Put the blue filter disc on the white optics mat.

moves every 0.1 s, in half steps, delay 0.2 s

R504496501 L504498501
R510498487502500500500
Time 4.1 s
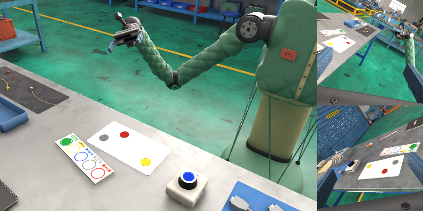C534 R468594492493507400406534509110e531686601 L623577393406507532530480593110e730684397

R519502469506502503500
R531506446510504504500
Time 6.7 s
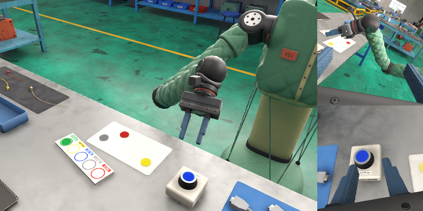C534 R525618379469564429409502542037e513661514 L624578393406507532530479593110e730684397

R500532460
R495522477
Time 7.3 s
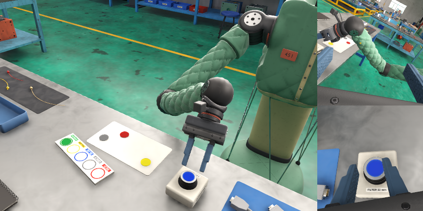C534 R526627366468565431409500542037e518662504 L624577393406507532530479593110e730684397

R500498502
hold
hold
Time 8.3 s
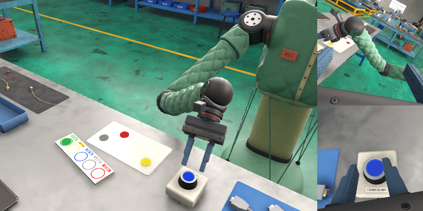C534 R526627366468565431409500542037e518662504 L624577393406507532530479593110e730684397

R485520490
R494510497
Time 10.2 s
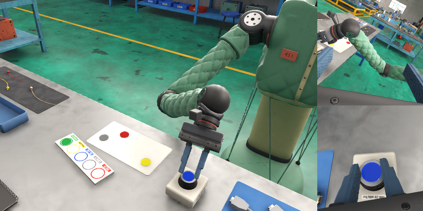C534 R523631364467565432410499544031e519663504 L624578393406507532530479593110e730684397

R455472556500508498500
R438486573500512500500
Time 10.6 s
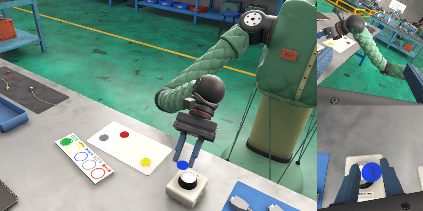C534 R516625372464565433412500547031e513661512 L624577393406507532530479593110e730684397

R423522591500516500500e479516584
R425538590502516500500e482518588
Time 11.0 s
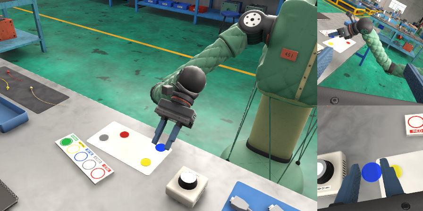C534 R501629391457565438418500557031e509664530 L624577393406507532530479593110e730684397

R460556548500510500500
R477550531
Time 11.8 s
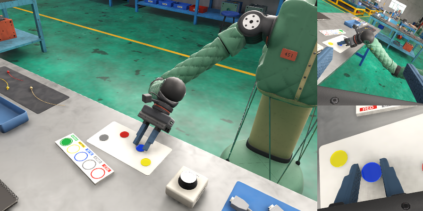C534 R489646404452566442423500563031e509669547 L623577393406507532530479593110e730684397

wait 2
R504496499
hold
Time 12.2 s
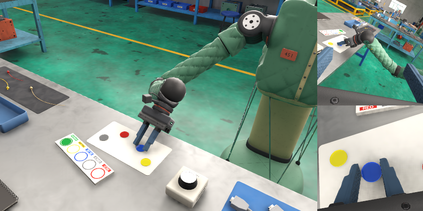C534 R489646404452566442423500563031e509669547 L623577393406507532530479593110e730684397

hold
R502498500
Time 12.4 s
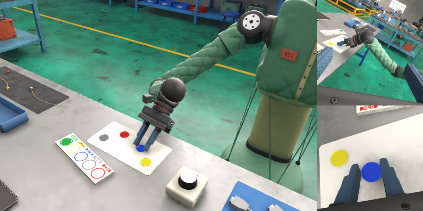C534 R489646404453566442423500563031e509669546 L623577393406507532530479593110e730684397

hold
R502496500500500500519
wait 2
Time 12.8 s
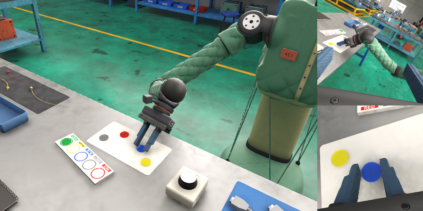C534 R489646404452566442423500563031e509669546 L623577393406507532530479593110e730684397

R502498502
R502496502
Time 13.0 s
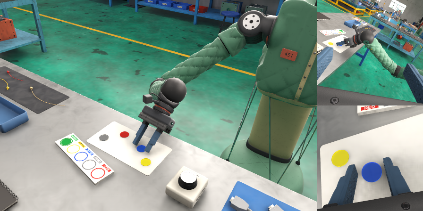C534 R490646404453566442423500563050e509669546 L623577393406507532530479593110e730684397

R501484504
R503468507
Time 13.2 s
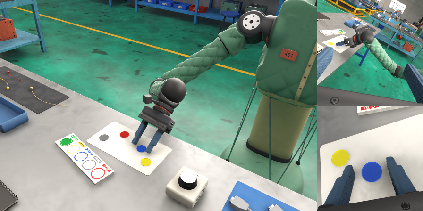C534 R490646404453566442423500563050e509669546 L623577393406507532530479593110e730684397

R514448516
R526430528
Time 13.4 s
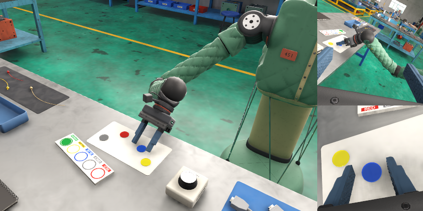C534 R490644404453566442423500563050e509669546 L623577393406507532530479593110e730684397

R536420544
R544416555
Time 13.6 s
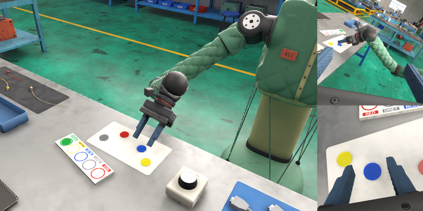C534 R492637407453566442423500563050e507666545 L623577393406507532530479593110e730684397

R541430549e481472503
R531444535e472458510
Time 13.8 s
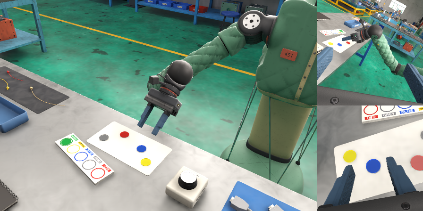C534 R497628413452566442423500563050e505664546 L623577393406507532530479593110e730684397

R517468521e476464508
Re490486502
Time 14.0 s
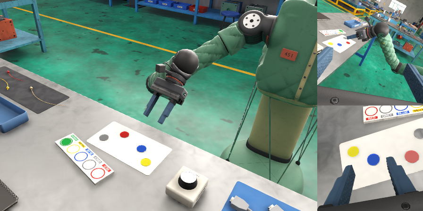C534 R500622416452566442423500563050e502659547 L623577393406507532530479593110e730684397

R502496502
hold
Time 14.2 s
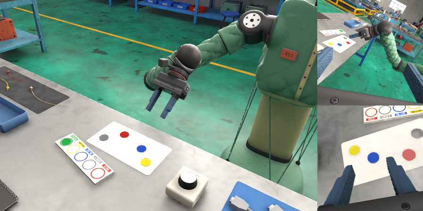C534 R501621418452566442423500564050e501657548 L623578393406507532530479593110e730684397

hold
hold
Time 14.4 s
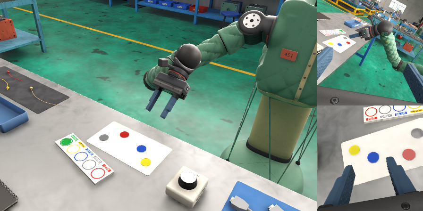C534 R500621417453566442423500563050e501657548 L623578393406507532530479593110e730684397

hold
R502496502
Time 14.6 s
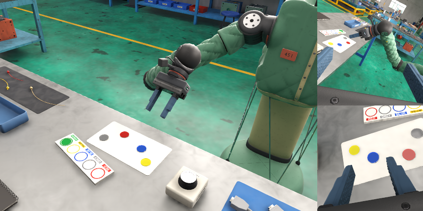C534 R500621417453566442423500563050e501657548 L623577393406507532530479593110e730684397

hold
hold
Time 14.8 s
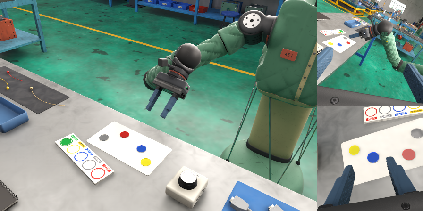C534 R500621418453566442423500563050e501657548 L623577393406507532530479593110e730684397

hold
hold
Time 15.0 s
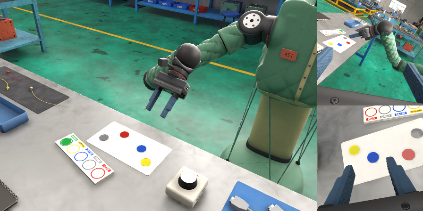C534 R500621418453566442423500563050e501657548 L623577393406507532530479593110e730684397

done
